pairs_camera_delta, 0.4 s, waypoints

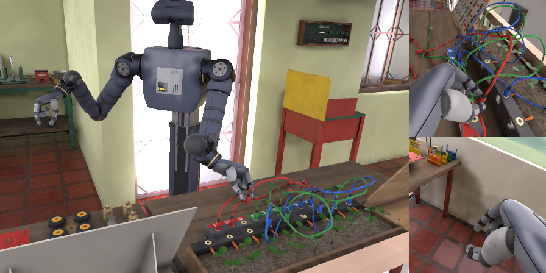R -645 -59 1320, 1 100 -7, -83 -3 -56, 15, tips 15 25 124, 15 68 126, 6 43 74, -10 40 66, -21 39 59. L 125 182 993, 29 89 -37, -89 11 -43, 0, tips 12 -39 124, 16 -63 125, 6 -45 63, -11 -43 56, -22 -41 51. Base. Camera 611, 4 -95 -32

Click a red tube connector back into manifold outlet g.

R: position x=+0 y=+0 z=+0 grip=-1 thumb thumb_x=+0 thumb_y=+0 thumb_z=+0 index index_x=+0 index_y=+0 index_z=+0 middle middle_x=+0 middle_y=+0 middle_z=+0 ring ring_x=+0 ring_y=+0 ring_z=-1 little little_x=+0 little_y=+0 little_z=+0 | L: position x=+3 y=+3 z=-15 rotation rx=-9.3 ry=+1.1 rz=-4.5 grip=-1 thumb thumb_x=+2 thumb_y=-6 thumb_z=-2 index index_x=+1 index_y=+7 index_z=-2 middle middle_x=+0 middle_y=+1 middle_z=+1 ring ring_x=+0 ring_y=+0 ring_z=+1 little little_x=+1 little_y=+0 little_z=+1 | base forward=+0 left=+0 turn_left=+0.0
